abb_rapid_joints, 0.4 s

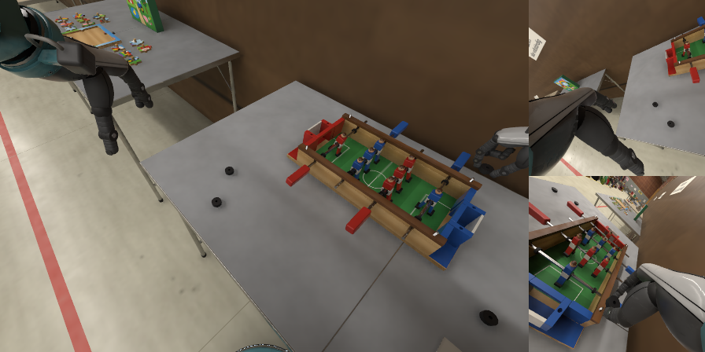R joints 87 64 -85 56 122 -60 -61, 569 -486 137, 0 0 -100, 75 66 0, 9, tips 16 31 124, 15 65 125, 6 44 63. L joints 86 59 -49 131 71 -103 61, 448 245 319, -3 0 -100, -100 0 3, 96, tips 15 12 123, 21 -106 124, 4 -106 125. Torso joints 266. Base. Camera 161 6 556, 63 5 -77, 8 -100 0
T_ROB_R: MoveAbsJ [86.8,64.1,-85.5,56.0,121.6,-59.8,-61.1], vmax, fine, tool0;
T_ROB_R: g_MoveTo 9.2;
T_ROB_R: Set_thumb [15.8,30.6,123.9];
T_ROB_R: Set_index [15.2,65.3,125.1];
T_ROB_R: Set_middle [6.4,44.3,63.3];
T_ROB_L: MoveAbsJ [86.2,58.6,-48.8,131.1,70.6,-102.8,61.4], vmax, fine, tool0;
T_ROB_L: g_MoveTo 96.0;
T_ROB_L: Set_thumb [15.2,12.0,123.1];
T_ROB_L: Set_index [21.2,-105.7,124.2];
T_ROB_L: Set_middle [4.1,-106.2,125.3];
Set_torso [266.4];
Set_base [0.0,0.0,0.0];

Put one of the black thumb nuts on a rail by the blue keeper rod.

T_ROB_R: MoveAbsJ [84.0,58.8,-83.4,46.5,124.5,-64.3,-71.9], vmax, fine, tool0;
T_ROB_R: g_MoveTo 0.0;
T_ROB_R: Set_thumb [16.9,46.1,118.8];
T_ROB_R: Set_index [17.8,49.4,120.2];
T_ROB_R: Set_middle [6.3,44.4,63.2];
T_ROB_L: MoveAbsJ [86.2,58.7,-48.8,131.1,70.6,-102.8,61.4], vmax, fine, tool0;
